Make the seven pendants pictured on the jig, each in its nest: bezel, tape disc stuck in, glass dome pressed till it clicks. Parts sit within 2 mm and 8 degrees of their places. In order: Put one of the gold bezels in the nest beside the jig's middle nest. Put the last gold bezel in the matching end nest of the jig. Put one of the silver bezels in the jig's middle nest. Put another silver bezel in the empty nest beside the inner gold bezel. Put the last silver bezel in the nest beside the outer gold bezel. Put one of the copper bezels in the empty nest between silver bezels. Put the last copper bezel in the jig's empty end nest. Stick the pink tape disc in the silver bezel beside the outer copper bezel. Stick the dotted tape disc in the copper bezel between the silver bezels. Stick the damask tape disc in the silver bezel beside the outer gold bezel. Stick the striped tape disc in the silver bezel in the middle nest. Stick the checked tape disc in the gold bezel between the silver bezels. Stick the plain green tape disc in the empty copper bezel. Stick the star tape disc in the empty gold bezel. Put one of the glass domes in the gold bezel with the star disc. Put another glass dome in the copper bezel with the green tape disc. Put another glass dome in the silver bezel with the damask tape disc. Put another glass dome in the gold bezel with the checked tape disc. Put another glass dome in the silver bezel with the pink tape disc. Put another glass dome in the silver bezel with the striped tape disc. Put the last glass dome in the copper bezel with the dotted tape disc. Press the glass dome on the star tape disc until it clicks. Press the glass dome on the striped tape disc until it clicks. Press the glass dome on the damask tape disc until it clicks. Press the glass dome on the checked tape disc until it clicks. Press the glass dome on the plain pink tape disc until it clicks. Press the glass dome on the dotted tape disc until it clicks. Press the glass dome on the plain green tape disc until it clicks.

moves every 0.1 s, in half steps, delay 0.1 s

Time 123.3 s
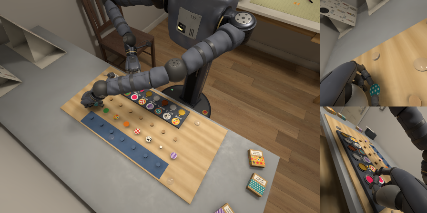C557 R473682413504594466512466407000t533578594i529610621m505541564r490537558l478537555e426628518 L417685374500600500594500465011t517473606i518436607m506457570r490459562l478461557e516621371

R552490480500512500500 L528482500500498500500e530492452
R541492484500510500500 L552490498500496500500
R540494485500510500500 L574494500500496500500
R540494485500510500500 L594494501501494498500
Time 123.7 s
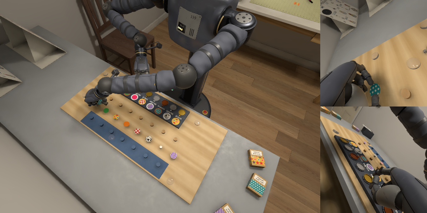C557 R481681409502594466505466406000t533578594i529610621m505541564r490537558l478537555e427636511 L425682374500600499594500467011t517472606i518436607m506457570r490459562l478461557e522619362

R541496484500510500500 L607496503501494498500
R542498485500510500500e514544447 L613496505501494498500
R542498485499510502500e516542444 L615498507501494498500
R540498485499508502500e522544446 L613498505501496498500
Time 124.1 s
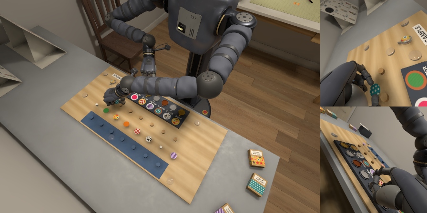C557 R491680405499594466497466406000t533578594i529610621m505541564r490537558l478537555e430648498 L450681374500600500596500472011t517472606i518436607m506457570r490459562l478461557e546610342

R541498484500508500500e528546446 L613498503501496498500
R541500484500510500500e534546445 L613500503501494498500
R541500484500510500500e536542445 L613502503500494500500
R540500485500510500500 L613504503501494498500
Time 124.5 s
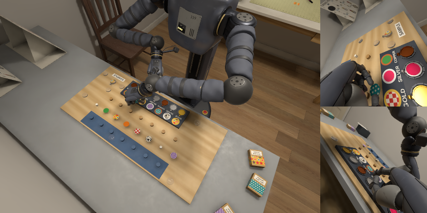C557 R500680402497594466490466407000t533578594i529610621m505541564r490537558l478537555e437657486 L475681375499600500597501476011t517472606i518436607m506457570r490459562l478461557e567608334

R538500487500510500500 L613504503500494497500
R532504489502508501500 L610504503500494497500
R521506493 L604504504501494498500e597500503
R511506496500502500500 L584506503
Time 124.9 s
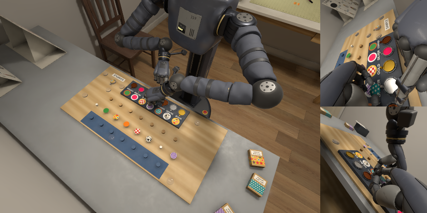C557 R506680399495594467485466407000t533578594i529610621m505541564r490537558l478537555e444664478 L499682375500600500598500481011t517472606i518436607m506457570r490459562l478461557e589609333

R504508498 L554506502500498500500
R500508500 L529510502
L510510500
L503508500500500497500
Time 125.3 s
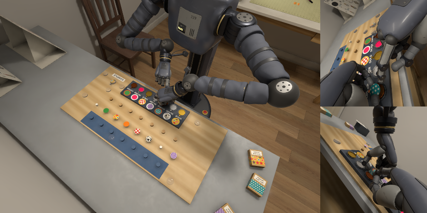C557 R507682399495594467485466407000t533578594i529610621m505541564r490537558l478537555e445664478 L507683375499600500598501482011t517472606i518436607m506457570r490459562l478461557e598610334

hold
hold
hold
R496504489499500502500 L497500500i500501500
R493508477 L494500501i500501500
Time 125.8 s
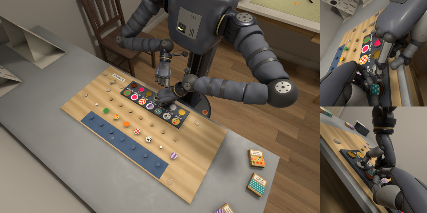C557 R507682399495594466485466407000t533578594i529610621m505541564r490537558l478537555e445664478 L507684375500600500598500482011t517472606i518436608m506457570r490459562l478461557e597610334

R492512471 L492500501t500502500i500498500
R492512471 L492500501t500504501i500497500
R493512479 L493500502t499505502i499495500
R497510488e497494495 L493500502t499506501i499494500m500500501r500500501l500500501
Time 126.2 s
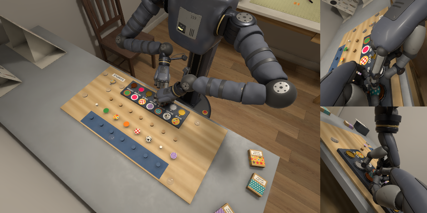C557 R505684393494594466485466407000t533578594i529610621m505541564r490537558l478537555e445664476 L505684376500600500598500482015t517475607i518434608m506457570r490459562l478461557e595610334

R498510496 Lm500500502r500500502l500500502
R500508500 Lt500503499m500500503
R500510500 Lt500501498r500500502
R500508500 Lm500500502l501500501
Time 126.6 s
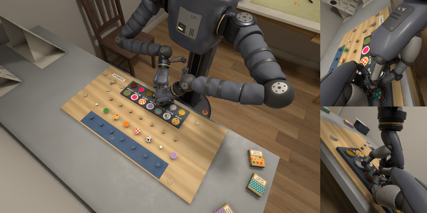C557 R505686392494594466485466407000t533578594i529610621m505541564r490537558l478537555e445664476 L504684376500600500598500482022t516480607i517428608m506457573r490459564l478461559e595610334

Lr500501501
Lt501500500r500501501
Lt501499500
hold
